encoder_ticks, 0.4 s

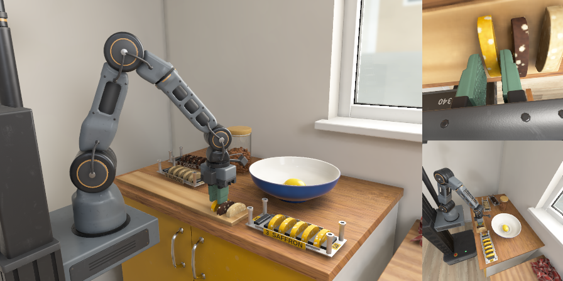R joints 36 13 129 0 39 -36, 336 -200 949, -1 1 -100, 1 -100 -1, 20. Torso joints 518. Base. Camera -378 -805 1362, 73 64 -24, 65 -76 -3
2456,2195,3511,2049,2493,1636,20,518,0,0,2048

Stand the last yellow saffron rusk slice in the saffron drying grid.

2454,2221,3510,2048,2468,1640,12,518,0,0,2048
